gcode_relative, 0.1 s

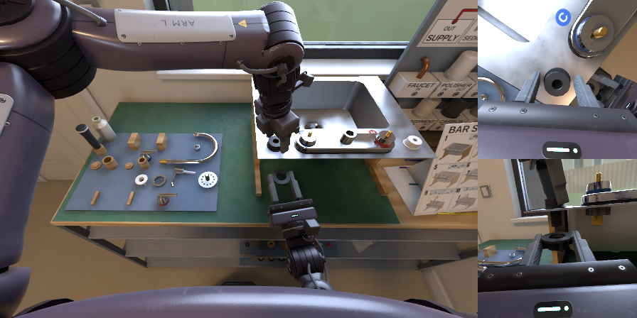R 420 -114 173, 97 17 19, 18 -98 0, 46. L 496 -102 239, 11 -18 -98, -87 -50 0, 54. Base. Head 0 53. Camera 128 -1 647, 60 0 -80, 0 -100 0

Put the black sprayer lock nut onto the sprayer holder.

T1 G91 G1 X0.0 Y0.0 Z0.0 A0.0 B0.0 C0.0 S36.0
T2 G91 G1 X0.0 Y0.0 Z0.0 A0.0 B0.0 C0.0 S14.1
